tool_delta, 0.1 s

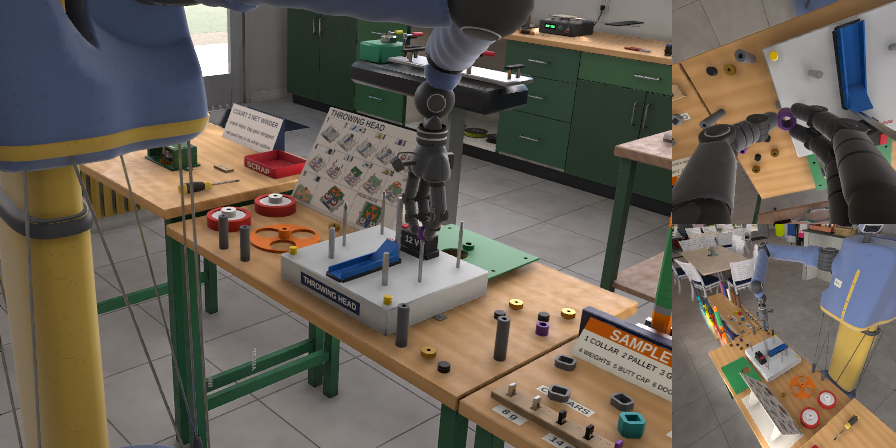R 199 578 1481, 1 100 0, -34 0 94, 13, tips 0 -18 176, 15 17 178, -15 18 177. Base. Camera 1548, 1 36 93, 100 -3 0

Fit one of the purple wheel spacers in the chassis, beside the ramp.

R540539503500501500487t500508497i500493498m500494499
